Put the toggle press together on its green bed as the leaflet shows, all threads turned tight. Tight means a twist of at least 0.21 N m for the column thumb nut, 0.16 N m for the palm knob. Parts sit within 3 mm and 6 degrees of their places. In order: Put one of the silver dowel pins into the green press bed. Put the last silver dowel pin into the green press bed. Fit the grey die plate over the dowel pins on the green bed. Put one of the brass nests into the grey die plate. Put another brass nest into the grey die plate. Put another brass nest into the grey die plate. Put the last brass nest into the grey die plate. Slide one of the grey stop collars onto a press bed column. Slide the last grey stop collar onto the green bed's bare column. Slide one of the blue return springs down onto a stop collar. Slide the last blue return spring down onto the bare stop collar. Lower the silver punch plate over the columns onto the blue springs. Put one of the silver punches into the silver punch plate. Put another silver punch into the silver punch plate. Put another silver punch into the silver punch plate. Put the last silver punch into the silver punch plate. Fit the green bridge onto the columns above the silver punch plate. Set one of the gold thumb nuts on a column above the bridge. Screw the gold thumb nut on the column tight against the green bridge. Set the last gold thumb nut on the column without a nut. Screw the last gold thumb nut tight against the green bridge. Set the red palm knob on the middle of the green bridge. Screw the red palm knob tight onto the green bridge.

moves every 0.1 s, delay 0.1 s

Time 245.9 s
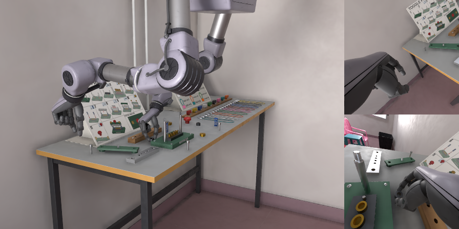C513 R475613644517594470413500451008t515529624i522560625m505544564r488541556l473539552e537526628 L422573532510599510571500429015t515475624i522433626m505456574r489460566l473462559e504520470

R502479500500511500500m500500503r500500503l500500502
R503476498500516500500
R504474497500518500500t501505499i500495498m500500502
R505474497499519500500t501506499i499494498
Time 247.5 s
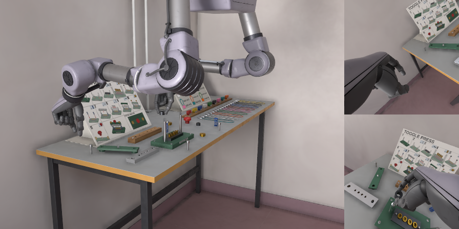C513 R490580633485594470411500545008t515530624i522560626m505545563r488543556l472540551e581524587 L422573532510599510571500429015t515475624i522433626m505456574r489460566l473462559e504520470

R503508498t501505499i500494498m500500501
R500507500t501504500i500496499m500499502r500499501l500499502
R500504500500500500500m500499503r500499503
Rt501505499m500499503r500499503l500499503
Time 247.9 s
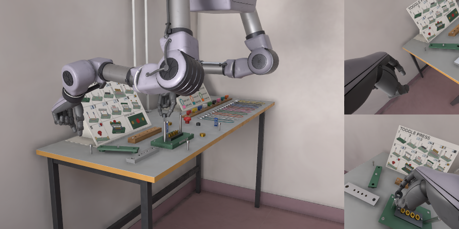C513 R492582632483594471414500550009t515529624i522560625m505545564r488543556l472540551e582523583 L422573532510599510571500429015t515475624i522433626m505456574r489460566l473462559e504520470

Rm500500503
hold
hold
hold
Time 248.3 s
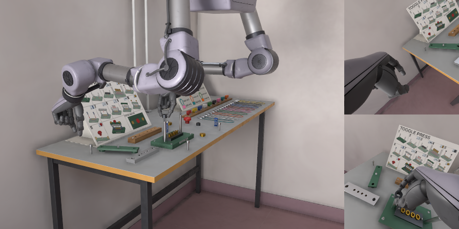C513 R492582632483594471414500551009t515529625i522561626m505544567r488542559l473539554e582523583 L422573532510599510571500429015t515475624i522433626m505456574r489460566l473462559e504520470

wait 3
R500503500
R500507500
R500509500
R500510500
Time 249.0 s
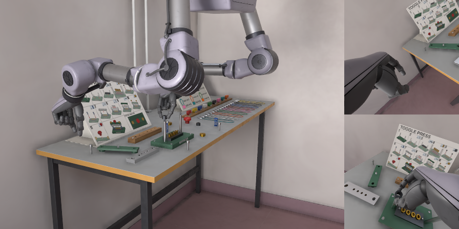C513 R492584632483594471414500551009t515529625i522561626m505544567r488542559l473539554e582523583 L422573532510599510571500429015t515475624i522433626m505456574r489460566l473462559e504520470

R500508500
R500506500
R500504500
hold
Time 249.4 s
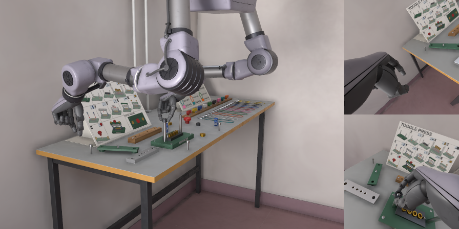C513 R492587632483594471414500551009t515529625i522561626m505544567r488542559l473539554e582523584 L422573532510599510571500429015t515475624i522433626m505456574r489460566l473462559e504520470

hold
hold
R500510500
R500520500
R500525500
